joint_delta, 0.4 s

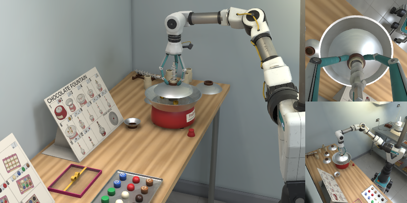R joints -9 126 -7 71 -48 82 79, 491 -598 204, 0 2 -100, 15 99 2, 44, tips 0 -28 198, 25 15 199, -25 14 199. Torso joints 271. Base. Camera 413 1541 1078, 8 -91 -42, -100 -8 0

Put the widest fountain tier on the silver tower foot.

R500500500500500500500509t500494500i505503500m495503500
